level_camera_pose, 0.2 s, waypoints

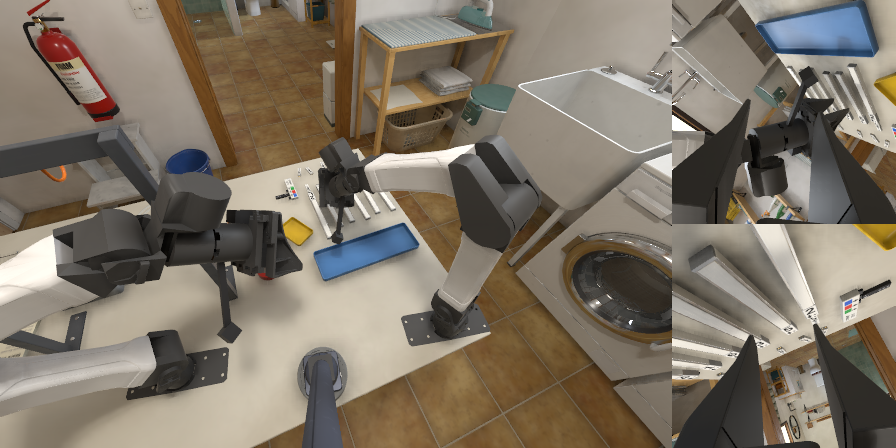R -18 572 506, -30 76 58, -95 -22 -21, 43. L -87 422 232, 66 61 44, -75 49 45, 49. Camera 638, 0 79 61, 100 0 0
R496643376470576558405478479043 L478605308566561544425549545049

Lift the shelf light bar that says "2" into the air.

R493644379472575560405486472043 L484607311565560546424556533049
